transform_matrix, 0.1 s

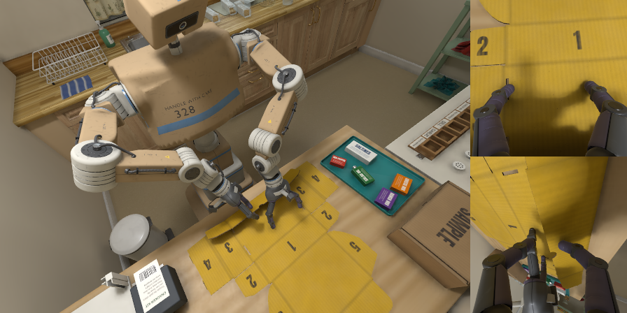R 467 -44 910, 45 37 -81, -89 18 -42, 37, tips 0 -31 147, 0 23 144. L 537 55 866, 51 -1 -86, 2 -100 2, 110, tips 0 65 146, 0 -62 147. Base. Camera 717 -183 1609, -55 25 -80, 54 83 -12
right matrix: 0.009 -0.891 0.454 0.467 -0.911 0.180 0.370 -0.044 -0.412 -0.417 -0.810 0.910; gripper: 0.037; thumb: 0.000 -0.031 0.147; index: 0.000 0.023 0.144
left matrix: 0.860 0.016 0.510 0.537 0.022 -1.000 -0.005 0.055 0.510 0.016 -0.860 0.866; gripper: 0.110; thumb: 0.000 0.065 0.146; index: 0.000 -0.062 0.147
base: 0.000 0.000 0.000

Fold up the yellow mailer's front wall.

right matrix: 0.006 -0.886 0.463 0.471 -0.914 0.183 0.363 -0.046 -0.406 -0.426 -0.809 0.906; gripper: 0.034; index: 0.000 0.020 0.145
left matrix: 0.865 0.008 0.502 0.534 0.008 -1.000 0.002 0.056 0.502 0.003 -0.865 0.861; gripper: 0.096; thumb: 0.000 0.062 0.147; index: 0.000 -0.061 0.147
